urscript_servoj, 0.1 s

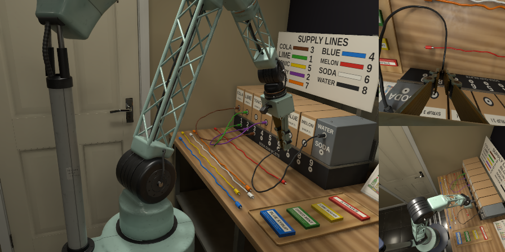R joints 69 19 121 -18 23 36, 240 -663 149, 0 -33 -94, 100 0 0, 15. Torso joints 24. Base. Camera -791 156 638, 89 -32 -32, -33 -94 2
servoj([1.2074, 0.3347, 2.1135, -0.3087, 0.3969, 0.6354])
rq_move(234)
set_torso([0.024])
set_base([0.000, 0.000, 0.0000])

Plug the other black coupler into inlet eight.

servoj([1.2151, 0.4106, 2.1258, -0.4205, 0.3033, 0.7394])
rq_move(255)
set_base([0.000, 0.000, -0.0003])
